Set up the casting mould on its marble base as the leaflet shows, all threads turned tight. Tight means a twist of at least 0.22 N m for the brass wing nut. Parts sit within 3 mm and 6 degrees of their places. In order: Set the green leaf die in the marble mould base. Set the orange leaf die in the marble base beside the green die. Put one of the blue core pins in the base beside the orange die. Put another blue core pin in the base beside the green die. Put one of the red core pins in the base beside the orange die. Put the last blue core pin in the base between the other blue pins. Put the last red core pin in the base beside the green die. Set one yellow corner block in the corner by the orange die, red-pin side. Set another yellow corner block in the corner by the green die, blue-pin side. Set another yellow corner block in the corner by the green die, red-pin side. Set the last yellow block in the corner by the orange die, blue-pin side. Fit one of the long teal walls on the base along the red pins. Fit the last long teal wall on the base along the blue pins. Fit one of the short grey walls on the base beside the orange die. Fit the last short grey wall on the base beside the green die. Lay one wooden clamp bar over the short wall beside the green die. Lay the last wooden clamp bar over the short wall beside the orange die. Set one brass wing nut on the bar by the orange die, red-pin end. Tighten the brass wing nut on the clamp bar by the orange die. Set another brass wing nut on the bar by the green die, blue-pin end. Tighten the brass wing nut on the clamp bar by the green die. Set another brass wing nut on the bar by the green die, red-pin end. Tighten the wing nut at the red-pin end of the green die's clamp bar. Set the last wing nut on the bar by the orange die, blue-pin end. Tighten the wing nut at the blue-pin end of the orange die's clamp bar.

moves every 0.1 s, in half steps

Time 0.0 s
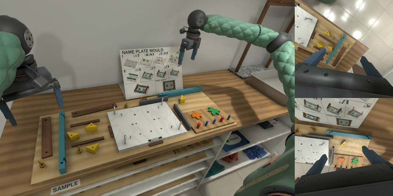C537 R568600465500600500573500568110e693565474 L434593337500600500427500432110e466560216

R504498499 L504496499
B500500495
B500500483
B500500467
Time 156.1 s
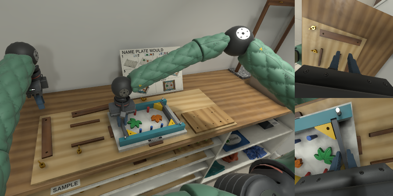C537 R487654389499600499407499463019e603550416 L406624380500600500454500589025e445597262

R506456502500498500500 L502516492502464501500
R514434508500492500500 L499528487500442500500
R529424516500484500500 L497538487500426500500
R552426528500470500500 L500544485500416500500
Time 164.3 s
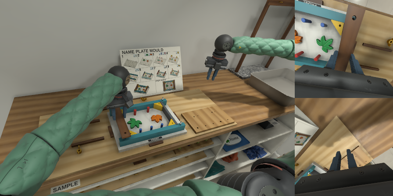C537 R610624464500600500599500487019e736570452 L484642388500600501407500462037e444596268

L502506499
L502508499498500499500
L502508499
L502506499
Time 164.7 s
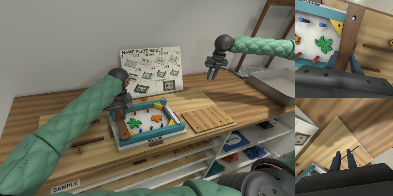C537 R610624464500600500599500487019e736570452 L484644388500600500408500462037e444597268

L502506499
L502508499
L502508499
L502508499
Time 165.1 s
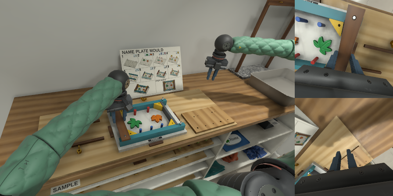C537 R610624464500600500599500487019e736570452 L484647388500600500407500462037e444597268

L502504499
hold
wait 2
L502498501
L502502501
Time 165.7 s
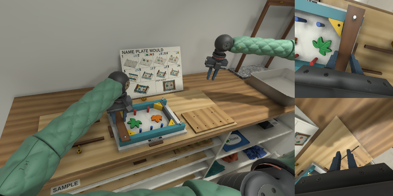C537 R610624464500600500599500487019e736570452 L484648387500600500407500462037e444598268

L502504499
L502504499
hold
L502498499500500500510
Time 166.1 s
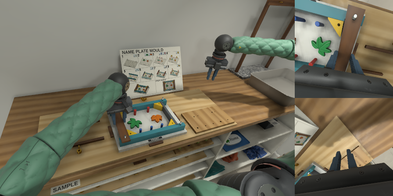C537 R610624464500600500599500487019e736570452 L484649388500600500407500462037e444598268

L502498499500500500507
hold
hold
hold
hold
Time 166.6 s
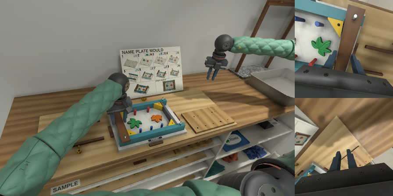C537 R610624464500600500599500487019e736570452 L484649388500600500407500462044e444598268

L500482500
L497470503500506500500
L481468518500524500500
L462474533500546500508
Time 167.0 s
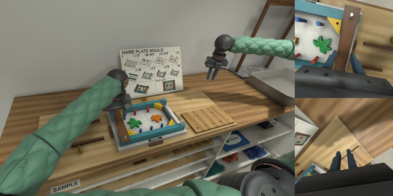C537 R610624463500600500599500487019e736570452 L482645389501600500405500469044e443597269

L445484550500564500500e496482545
L435494559502578501500e497478549
L429498566502584501500
R503496497 L427500565501586502500
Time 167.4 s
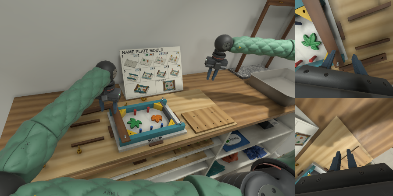C537 R610624464500600500599500487019e736570452 L468644402501600500403501523052e443593278

L427500563501584502500
L427502563501586502500e500486568
L435506559501578502500e501488565
L442510553501568502500e503490561
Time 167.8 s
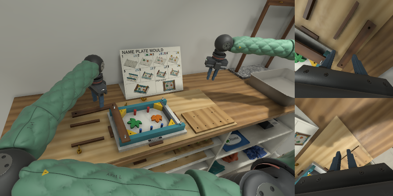C537 R610624463500600500599500487019e736570452 L452645416501600500435500576052e443591289

L462516535502546501500e502500548
L478518519502526501500
L492510506501512502500
L500500500499504502500
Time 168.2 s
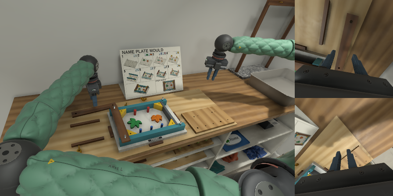C537 R610624463500600500599500487019e736570452 L446649421500600500454500589052e443591294

hold
hold
hold
hold
hold
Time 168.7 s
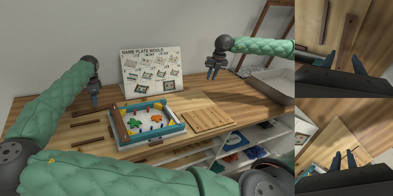C537 R610624463500600500599500487019e736570452 L446649421500600500455500589052e443591294

L502512499
L502528499
L502544499
L502550501
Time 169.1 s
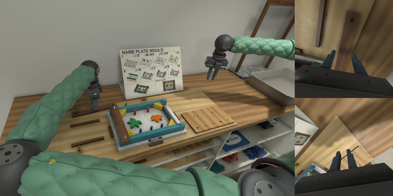C537 R610624463500600500599500487019e736570452 L446657421500600500455500589052e443593294

L504542499
L504528499502500501500e500506515
L502512499e501498513
hold
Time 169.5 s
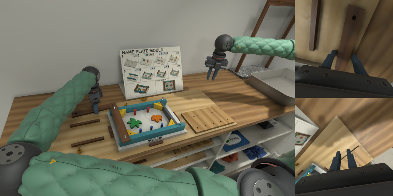C537 R610624463500600500599500487019e736570452 L446662421500600500455500589052e443595294

hold
L502496499500500500460
L502496499500500500460
L502496499500500500460
L502496499500500500460
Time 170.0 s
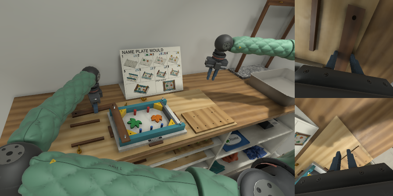C537 R610624463500600500599500487019e736570452 L446662421500600500455500589037e443595294

L502496499500500500490
L502496499500500500490
L502496499500500500490
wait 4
L502476499
L507450498500496500500
L523424498500490500500
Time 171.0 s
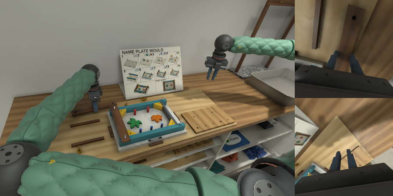C537 R610624463500600500599500487019e736570452 L447658421500600500454500589037e443594294

L542410497500484500500
L568414495500474500500e505470514
L589428493500466500500
L602446492500460500500
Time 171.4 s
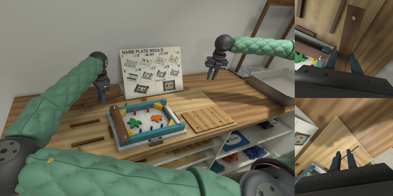C537 R610624463500600500599500487019e736570452 L460641420500600501438499579037e443589294

L608462491498456499500
L610476490498454499500e505482535
L614484491501454498500e507478537
L614492491501454498500e507478537
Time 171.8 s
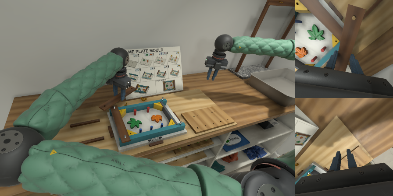C537 R610624463500600500599500487019e736570452 L483636418499600500416499554037e444585298

L616498492501452498500
L616502492500452500500
L616506492500454500500
L619506490501454498500e515478562
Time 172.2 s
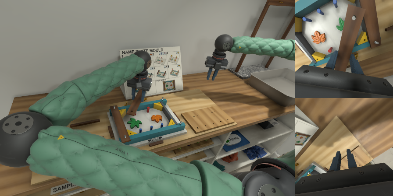C537 R610624463500600500599500487019e736570452 L508637417499600501402499521037e446581307

L615506489501452498500e518474565
L617504490501452498500e522472572
L612506490501454498500e524476575
L612508492501454498500e528476580
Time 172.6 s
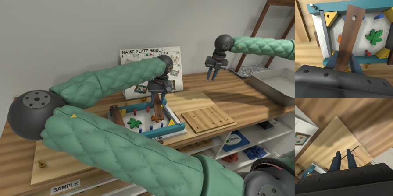C537 R610624463500600500599500487019e736570452 L532639415499600501401500486037e450574319

L602508492500458500500e529478578
L576510493500468500500e523486562
L547512496501482498500e516496541
L521508497501492498500
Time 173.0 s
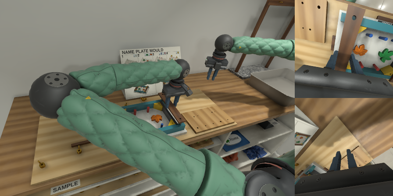C537 R610624464500600500599500487019e736570452 L548641414499600501407500463037e455570331

L507502498
hold
L501496498
hold
hold
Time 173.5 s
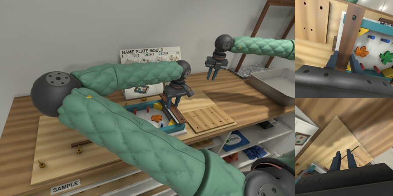C537 R610624463500600500599500487019e736570452 L549642414500600501407500462037e455570332

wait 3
L501500498
L501504498
L502508499
L502508499
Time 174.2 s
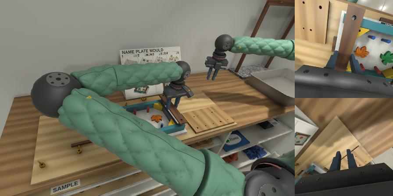C537 R610624463500600500599500487019e736570452 L549643414500600501407500462037e455571332

L502508499
L501508498
L501508498
L501506498
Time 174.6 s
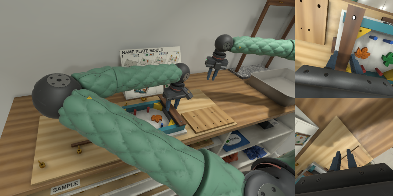C537 R610624463500600500599500487019e736570452 L549646414500600501407500462037e454572332

L502506499
L502508499
L502506499
hold
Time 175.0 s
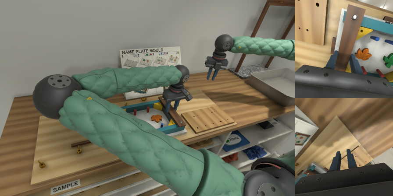C537 R610624463500600500599500487019e736570452 L549648414500600501407500462037e454573333

hold
hold
L501498498
L501502498
L502504499
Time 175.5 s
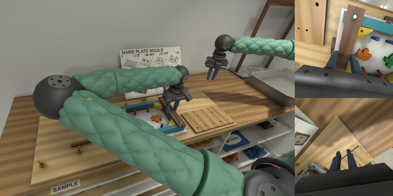C537 R610624463500600500599500487019e736570452 L549648414500600501407500462037e454573333

L502504499
L501502498
hold
L502498501500500500510
L502498501500500500507
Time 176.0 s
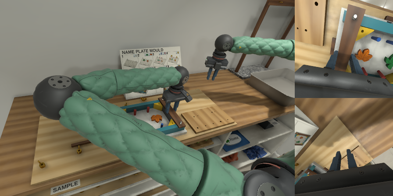C537 R610624463500600500599500487019e736570452 L549649414500600500407500462037e454574333

hold
hold
hold
hold
L500482500
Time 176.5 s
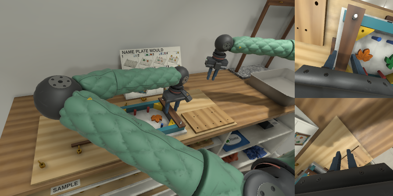C537 R610624463500600500599500487019e736570452 L549649414500600500407500462044e454574333

L495468505500502500500
L477462523500510500500e504490501
L458466543500518500509e503496503
L441474559500524500500e502506507
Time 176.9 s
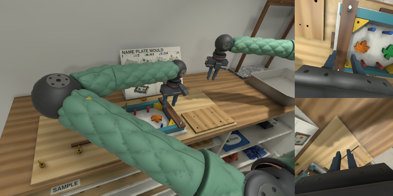C537 R610624463500600500599500487019e736570452 L544643419500600500405500469044e454572332

L432480569500528500500e501512511
L427484574500530500500e504512518
L427488574499530502500e504514524
L427496574501530502500e507516529
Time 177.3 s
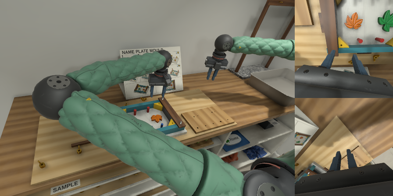C537 R610624464500600500599500487019e736570452 L528640435500600499400500490053e454574333

L429508574502530501500e508520533
L440524563500526500500e507526535
L451538551500522500500e507528535
L471542532502514501500e505524526
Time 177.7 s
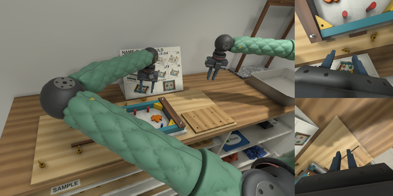C537 R610624464500600500599500487019e736570452 L514645449501600499401501510053e455578338

L488534513
L498518501501502502500
hold
hold
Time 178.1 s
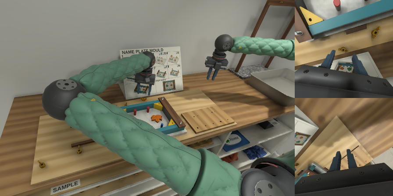C537 R610624463500600500599500487019e736570452 L512650451500600500401500513053e455580339

hold
hold
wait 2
L504516499500498500500
L506536500
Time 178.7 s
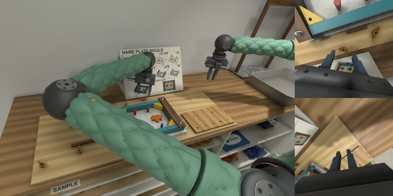C537 R610624463500600500599500487019e736570452 L513651451500600500401500512053e455580339

L504542499500498500500
L502532501
L502518499
hold
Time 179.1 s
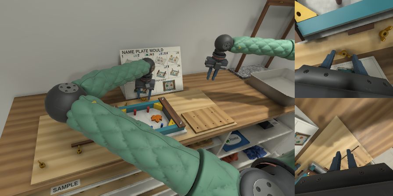C537 R610624464500600500599500487019e736570452 L513659451500600500401500511053e455584340

hold
L502496499502500501460
L501498498500500500460
L501498498500500500460
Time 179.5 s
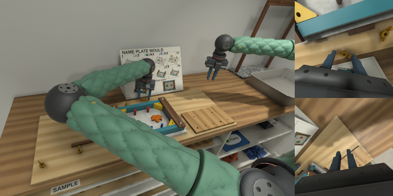C537 R610624463500600500599500487019e736570452 L513659451500600500401500511039e455584340

L502496501500500500461
hold
hold
hold
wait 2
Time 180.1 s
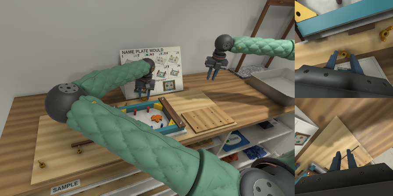C537 R610624463500600500599500487019e736570452 L513659451500600500401500511038e455584340

L505480495500496500500
L513462491500488500500e506484508
L529446483500472500500e509472506
L548436475500456500500
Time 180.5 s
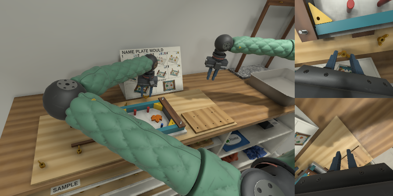C537 R610624463500600500599500487019e736570452 L517651449500600500400500496038e455580339

L562430469500444500500
L567430466500438500500
L569436465500436500500e515462512
L565444466498438499500e519458515
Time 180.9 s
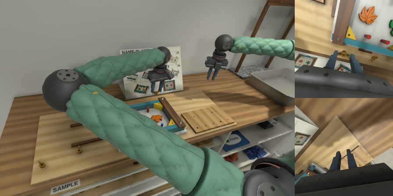C537 R610624463500600500599500487019e736570452 L531637442500600501412500452038e457572339

L558466468498446499500e516470517
L546492475500458500500e512488518
L529514485500474500500e506502516
L512522493501488498500
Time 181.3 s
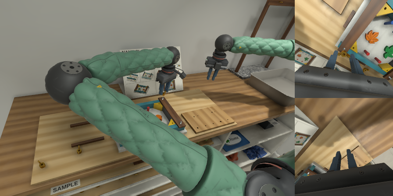C537 R610624463500600500599500487019e736570452 L539637438500600500428500431038e459567341

L503516497501496498500
hold
hold
hold
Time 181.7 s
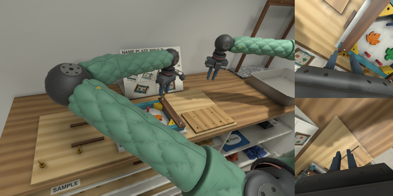C537 R610624463500600500599500487019e736570452 L540639437500600500428501430038e459568341

hold
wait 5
L503500497
L503504497498498499500
L501506496498496499500
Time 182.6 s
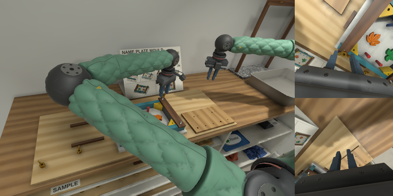C537 R610624463500600500599500487019e736570452 L540639437501600500429500430038e459569341

L501506498
L502506499
L503508497
L501508496
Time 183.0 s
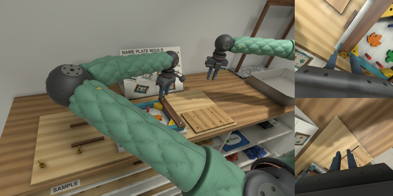C537 R610624463500600500599500487019e736570452 L540642437500600500430500429038e459569341

L501508498
hold
L502500499
L501496498
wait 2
